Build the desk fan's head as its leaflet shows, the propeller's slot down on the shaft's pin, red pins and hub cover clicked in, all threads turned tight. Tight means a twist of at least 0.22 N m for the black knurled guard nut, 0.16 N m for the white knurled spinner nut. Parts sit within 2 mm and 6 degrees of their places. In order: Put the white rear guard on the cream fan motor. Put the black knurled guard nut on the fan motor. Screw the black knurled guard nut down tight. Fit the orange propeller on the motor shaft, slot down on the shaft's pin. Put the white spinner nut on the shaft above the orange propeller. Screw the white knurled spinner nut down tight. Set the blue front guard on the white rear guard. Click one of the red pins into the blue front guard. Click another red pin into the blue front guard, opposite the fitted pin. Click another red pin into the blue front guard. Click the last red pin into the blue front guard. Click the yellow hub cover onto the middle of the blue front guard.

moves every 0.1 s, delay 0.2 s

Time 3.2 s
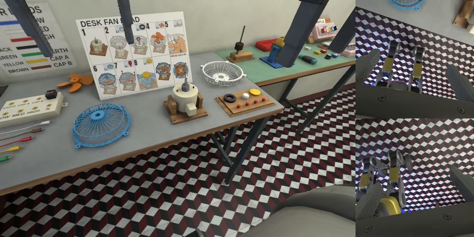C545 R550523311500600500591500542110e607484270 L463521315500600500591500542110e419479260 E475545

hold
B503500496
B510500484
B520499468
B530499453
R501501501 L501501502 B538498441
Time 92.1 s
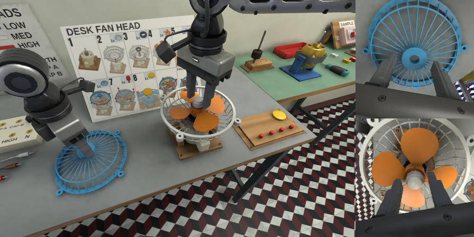C547 R511560326500600500433500574042e577500298 L436585307500600500575500434057e377514269 E502547

R535494504500490500497 L500502500500500500460
R547503505500485500500 L500500500500500500460
R552510506500482500500 L500500500500500500460
R553515506500479499500 L500500500500500500490
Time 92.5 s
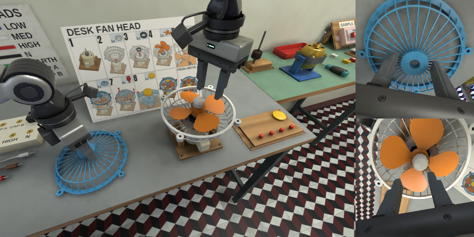C547 R519555327500600500427500569042e583499295 L436589307500600500575500434043e377516270 E502547

R553517505500477499500e533514480 L500500500500500500490
R552519504500476500500e531513478 L500500500500500500490
R551521504500475500489e529516478
R550522504500474500500
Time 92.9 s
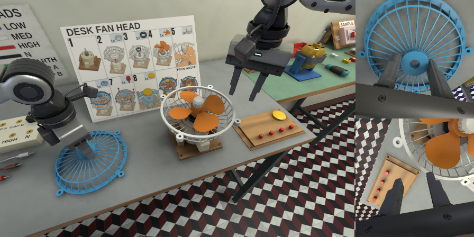C547 R544561330500600500408500540039e603507284 L436588307500600500575500434043e376516270 E502547

R550523504500474499497
R551523504500475499500
R550523504500477500500
R549523504500479500500
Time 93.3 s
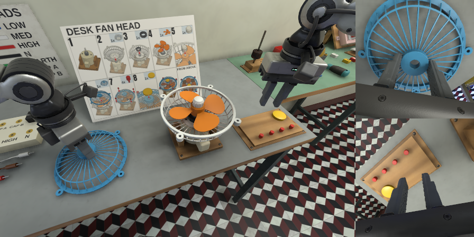C547 R565570332500600500400500504025e613514275 L436588307500600500575500434043e376516270 E502547

R547524504501482500500
R538524503501486500500
R528523502500490499500
R514520502500494499500
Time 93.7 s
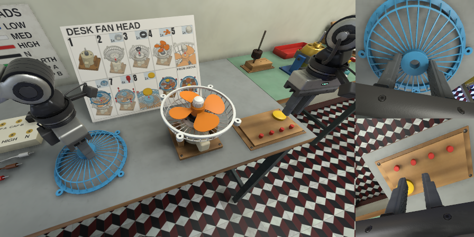C547 R586581333500600500403500476025e618520268 L436588307500600500575500434043e376516270 E502547

R505515501e500501500
R500508500
R499502500
hold
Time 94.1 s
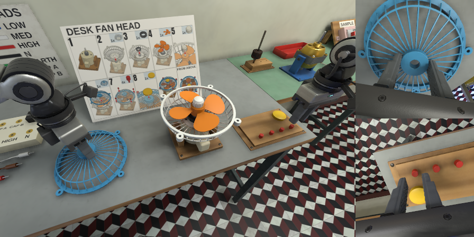C547 R591588334500600500405500468025e618522268 L436588307500600500575500434043e376516270 E502547

hold
L500492500
L500483500
L501479500
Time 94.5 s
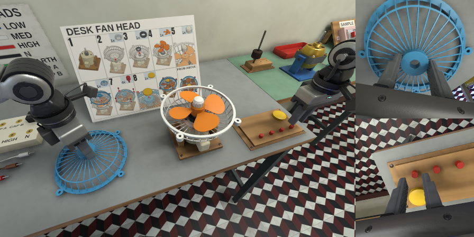C547 R591588334500600500405500468025e618521268 L436588307500600500575500434043e376516269 E502547

L501477500
L505468502
L510459503
L518455505e513475512
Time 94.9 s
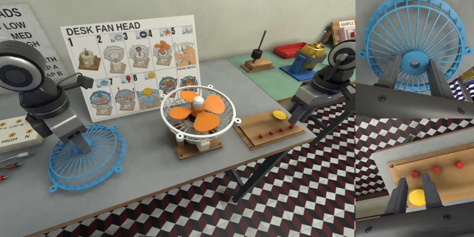C547 R591588334500600500405500469025e618521268 L436578307500600500575500434043e376513268 E502547

L525455507
L532457508
L538462509
L543468511
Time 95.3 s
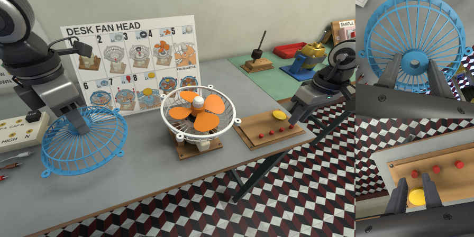C547 R591588334500600500405500469025e618521268 L443562309500600500575500434043e381505273 E502547

L546473513e539473526
L549480513e543476525
L551485513e546481524
L553489514e548487523
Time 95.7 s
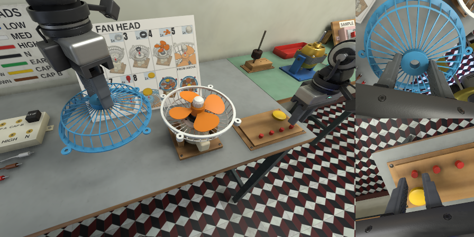C547 R591588334500600500405500469025e618521268 L461548313499600500575500434043e395494284 E502547

L553491514e549490520
L553493514e550494518
L552494514e551497515
L550497513e549500512
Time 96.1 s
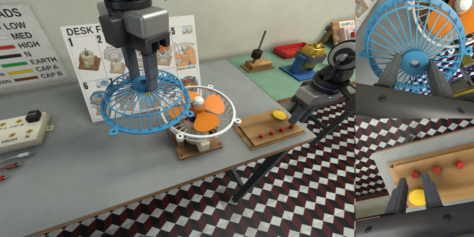C547 R591588334500600500405500469025e618521268 L486542320499600499575500434043e421486296 E502547

L545500512e546502508
L535504510
L523510507
L511518504
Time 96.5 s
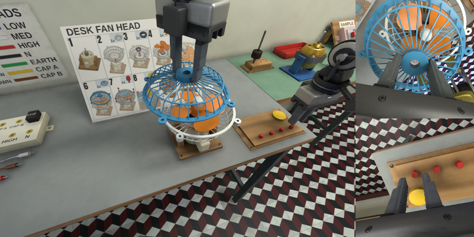C547 R591588334500600500405500469025e618521268 L506541325500600499575500434043e441487300 E502547

L503524501
L500522500
L499516500
L499509500
